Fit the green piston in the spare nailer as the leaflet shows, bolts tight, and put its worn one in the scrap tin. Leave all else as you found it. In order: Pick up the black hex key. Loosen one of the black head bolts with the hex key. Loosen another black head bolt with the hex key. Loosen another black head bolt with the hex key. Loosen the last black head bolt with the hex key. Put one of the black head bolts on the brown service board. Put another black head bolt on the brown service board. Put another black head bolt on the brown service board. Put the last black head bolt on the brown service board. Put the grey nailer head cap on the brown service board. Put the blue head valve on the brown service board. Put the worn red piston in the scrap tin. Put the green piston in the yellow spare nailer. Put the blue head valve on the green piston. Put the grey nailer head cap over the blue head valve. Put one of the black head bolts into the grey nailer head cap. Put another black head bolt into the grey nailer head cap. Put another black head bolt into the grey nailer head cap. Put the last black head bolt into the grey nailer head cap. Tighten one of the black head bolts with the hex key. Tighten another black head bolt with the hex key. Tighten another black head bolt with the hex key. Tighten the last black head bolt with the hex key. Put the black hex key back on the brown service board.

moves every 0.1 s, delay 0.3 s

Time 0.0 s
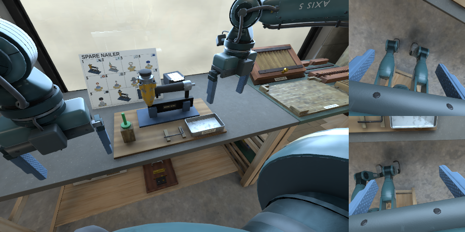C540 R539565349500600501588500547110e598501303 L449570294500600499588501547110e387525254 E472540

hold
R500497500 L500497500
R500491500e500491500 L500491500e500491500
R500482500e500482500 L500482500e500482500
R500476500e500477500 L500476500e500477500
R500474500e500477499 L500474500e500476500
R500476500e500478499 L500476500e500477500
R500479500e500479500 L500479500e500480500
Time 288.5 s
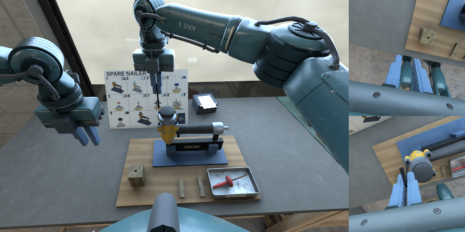C542 R485571356500600500600500494004e547525313 L444581311500600500600500504019e379520274 E497542

R500506499
hold
R500502500
hold
hold
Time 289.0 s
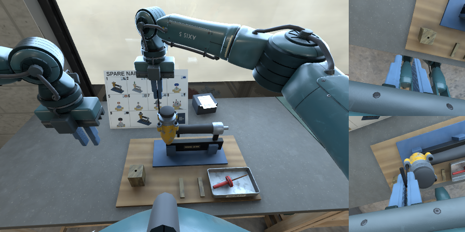C542 R485575356500600501600500497004e547527314 L444581311500600500600500504019e379520274 E497542

R501502501499522500500
R501503500499544500500
R502502499500553500500
R502502499500553500500
R501502499499553500500
R500502499499554499500
R500502498500553499500e500494499
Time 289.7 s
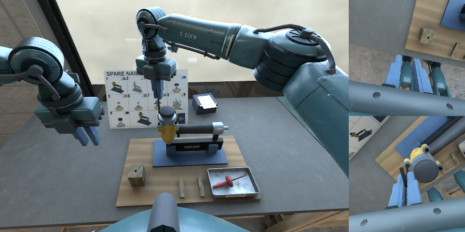C542 R486575356500600501581500441004e549527314 L444581311500600500600500504019e379520274 E497542

R500502498500553499500
R500502499499554500500
R500502499499554500500
R500502498500553500500
R499502498500553499500
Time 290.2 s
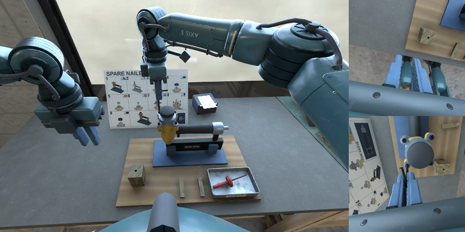C542 R486575355500600501506501400004e549525314 L444581311500600500600500504019e379520274 E497542

R498502499499554499500
R499502499499554500500
R499502499500553500500
R499502499500553500500
R498502500499554499500
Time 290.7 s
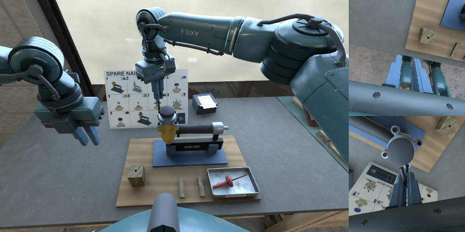C542 R486575355500600500420500440004e548523313 L444581311500600500600500504019e379520274 E497542

R498502501499553499500
R498502501499553499500
R499502500500553500500e498493498
R499502501500554500500
R499502501500554500500
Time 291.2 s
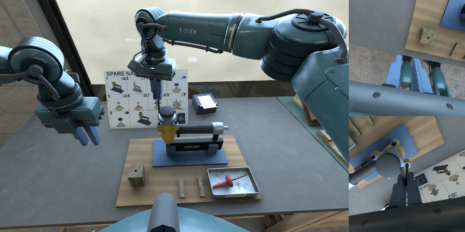C542 R485575355500600500410500543004e547521312 L444581311500600500600500504019e379520274 E497542

R499502502499553499500
R499502502499549499500
R499498501500532499500
R500494500500509500500
R500494499500480501500
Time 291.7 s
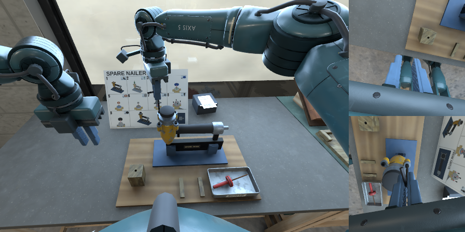C542 R485575355500600500476500597004e546518311 L444581311500600500600500504019e379520274 E497542

R500496499500457501500
R501500498501447500500
R501500499501446500500
R501500499500446501500
R502500499500446501500
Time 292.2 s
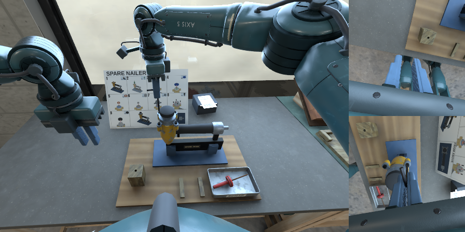C542 R485573355500600500472500596004e546517311 L444581311500600500600500504019e379520274 E497542

R501500499500446500500
R501500500500445500500
R500500500500445500500
R502500501500446501500
R502500501500446501500
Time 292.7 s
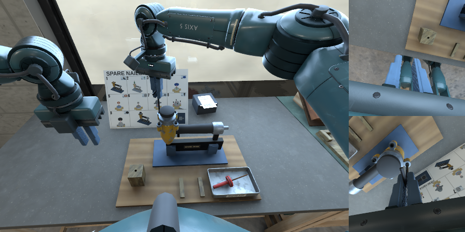C542 R485573354500600500402500517004e547521312 L444581311500600500600500504019e379520273 E497542

R502500501500445501500
R500500500501445500500
R501500501501445500500
R501500501500446501500e500500501
R501500502500446501500
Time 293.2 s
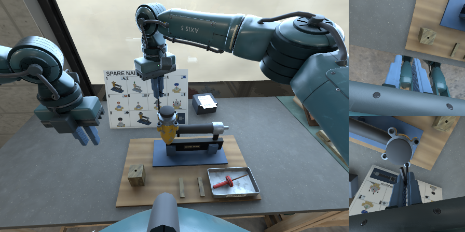C542 R486573355500600500434500425004e549523313 L444581311500600500600500504019e379520273 E497542

R500500502500446500500
R499500501500446500500
R498500501500445500500
R499500501500445501500
R500500501500446501500
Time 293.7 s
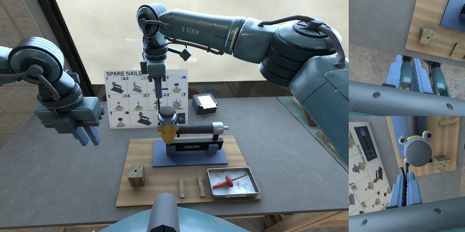C542 R486573355500600500528500404004e548525313 L444581311500600500600500504019e379520273 E497542

R499500501500445500500
R499500500501446500500
R498500500501446500500
R499500501500445501500
R498500500500449500500
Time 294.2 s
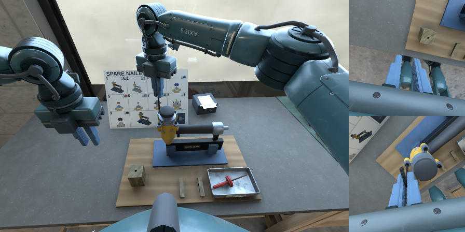C542 R486573356500600500596500474004e547526314 L444581311500600500600500504019e379520273 E497542

R499501500500468500500
R500503499500488500500
R500505500
R500506500
R500505500500500500500
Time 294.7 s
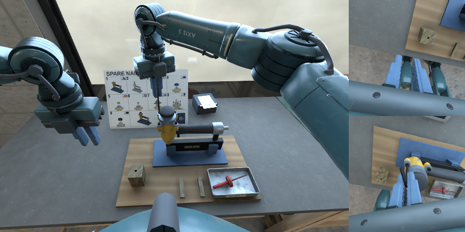C542 R485573356500600500587500550004e547528314 L444581311500600500600500504019e379520274 E497542

hold
hold
R501502500500523500500
R501502500500545500500
R502502501499554500500
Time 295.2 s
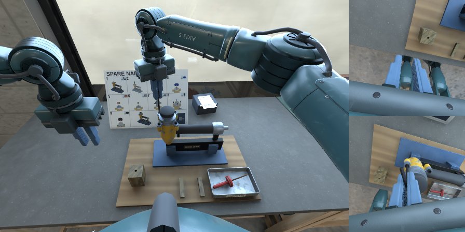C542 R485575356500600500586500551004e547528314 L444581311500600500600500504019e379520274 E497542

R502502500499555500500
R501502500499556499500
R501502499500555499500
R501502499500555499500
R501502499500555500500e503495499
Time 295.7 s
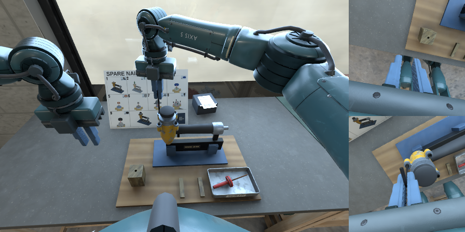C542 R486575356500600500592500461004e548528314 L444581311500600500600500504019e379520274 E497542

R501502499499556500500
R501502499499556500500
R500502498500556500500
R499502498500555499500
R499502499499555499500
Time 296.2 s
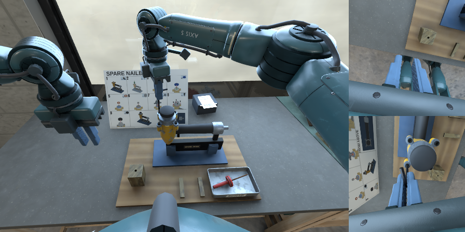C542 R486575355500600500515500401004e549525314 L444581311500600500600500504019e379520274 E497542

R499502499499556500500
R499502499500555500500
R499502499500555500500
R498502499500556499500
R498502499500556499500
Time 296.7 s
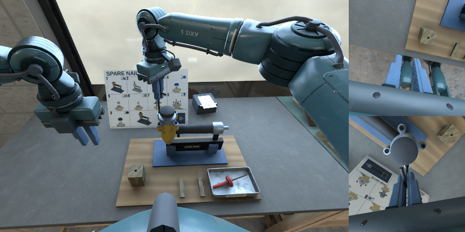C542 R486575355500600500424500435004e549524313 L444581311500600500600500504019e379520274 E497542

R498502500500555500500
R498502500500555500500
R499502501499555500500
R499502501499555500500e497493498
R499502501500556500500
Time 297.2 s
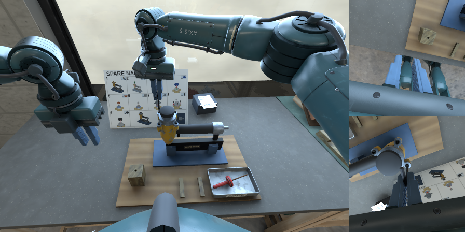C542 R485575354500600500402500520004e548522313 L444581311500600500600500504019e379520274 E497542

R499502501500556499500
R499502502499555499500
R499501502499552499500
R500498501500533500500
R500494500501509500500
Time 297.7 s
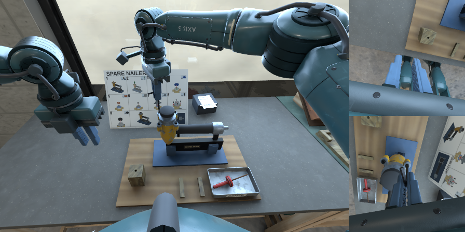C542 R485575355500600500466500594004e547519312 L444581311500600500600500504019e379520274 E497542

R500493500500480500500
R500497499500457500500
R501500499500447501500
R501500499500446501500
R500500499500446500500
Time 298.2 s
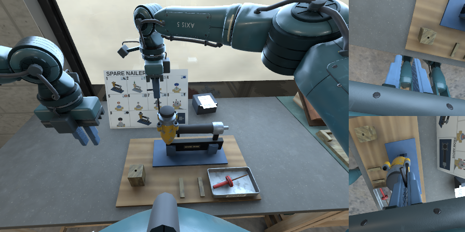C542 R485573355500600500482500598004e546517311 L444581311500600500600500504019e379520274 E497542

R500500498501446500500
R502500498501445501500
R502500499500445501500
R502500501500446500500
R501500501500446500500
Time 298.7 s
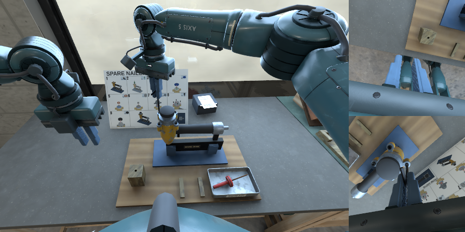C542 R485573354500600500404500527004e548520312 L444581311500600500600500504019e379520273 E497542

R501500501500446500500
R502500501500446501500
R501500501500445501500
R500500501500445500500
R500500501500445500500
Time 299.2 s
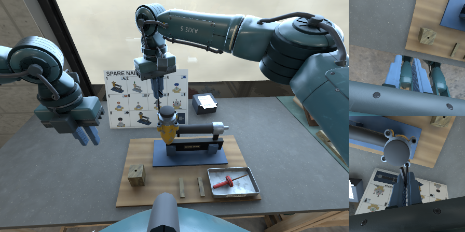C542 R486573355500600500420500440004e548523313 L444581311500600500600500504019e379520273 E497542

R501500502500445501500
R500500502500446501500
R500500501501446501500
R499500500501445500500
R499500501500446500500
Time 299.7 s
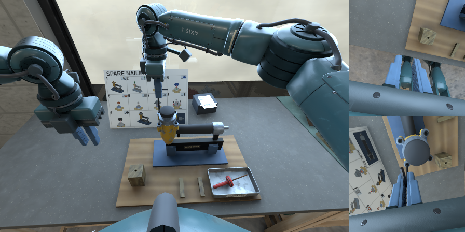C542 R486573355500600500518500402004e548525314 L444581311500600500600500504019e379520273 E497542

R499500501500446500500
R499500501500446500500e497499500
R499500501500445501500
R498500500500445501500
R498500500500446500500
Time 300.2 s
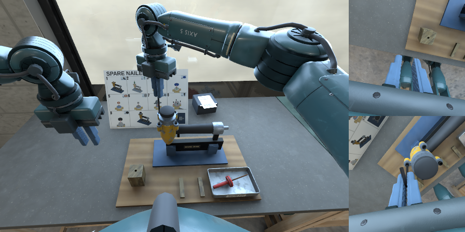C542 R486573356500600500593500464004e547527314 L444581311500600500600500504019e379520273 E497542

R498500500500450500500
R499501500500468500500
R500503500
R500505500500498500500
R500507500
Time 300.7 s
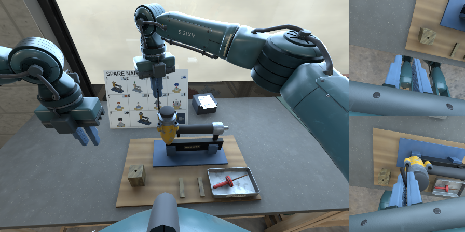C542 R485573356500600500587500549004e547528314 L444581311500600500600500504019e379520274 E497542

hold
R500502500
hold
hold
R501502500500523500500
R502502500500545500500
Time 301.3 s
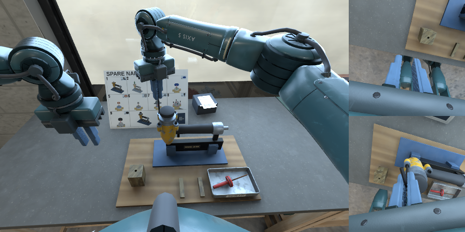C542 R485575356500600500586500551004e547529314 L444581311500600500600500504019e379520274 E497542

R502502500500554500500
R501502500499556499500
R501502500499556499500
R502502499500555500500
R501502499500555500500
